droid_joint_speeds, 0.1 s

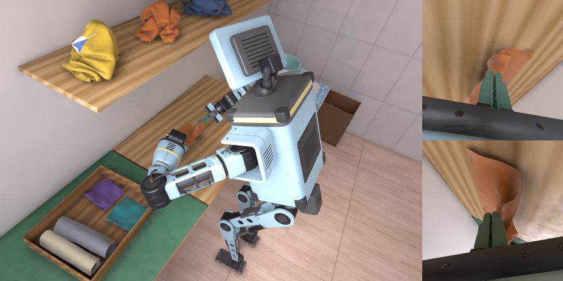R joints 80 53 -80 132 -150 52 -13, 447 -98 101, 52 51 -68, -79 0 -61, 2. L joints 92 54 -86 127 56 -56 162, 448 135 89, 32 -42 -85, 93 -1 36, 2. Torso joints 400. Base. Camera -134 970 1149, 31 -65 -69, -85 -51 10

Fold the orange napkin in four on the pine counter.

[-0.26, 0.02, -0.07, 0.10, -0.38, 0.00, 0.13, 1.00, -0.15, 0.06, -0.19, 0.14, -0.37, 0.10, 0.21, 1.00, 0.001, 0.000, 0.000, 0.00]
